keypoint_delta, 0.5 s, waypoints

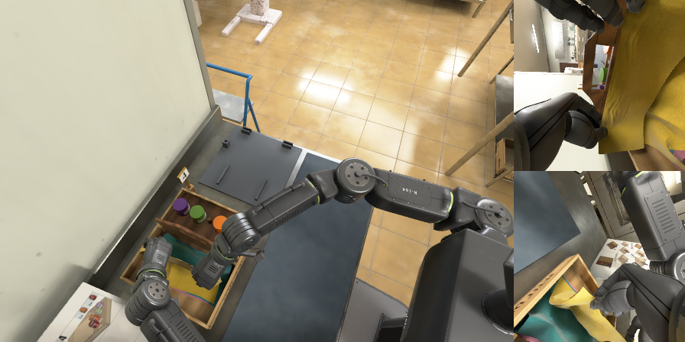R -157 735 132, -37 91 17, -48 -3 -88, 0, tips 12 35 105, 16 45 106, 4 44 108, -11 38 103, -23 40 92. L -309 736 196, -61 74 30, -37 7 -92, 0, tips 14 -37 102, 17 -48 105, 4 -48 104, -10 -43 102, -24 -45 92. Base. Camera 857, -3 85 52, 100 3 0

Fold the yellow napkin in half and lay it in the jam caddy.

R499504500487502463487496464t503522491i500484494m500490495r500500500l500500500 L495503491493497486493501486t501489495i499510496m499502499r500499500l500500500 B500500500
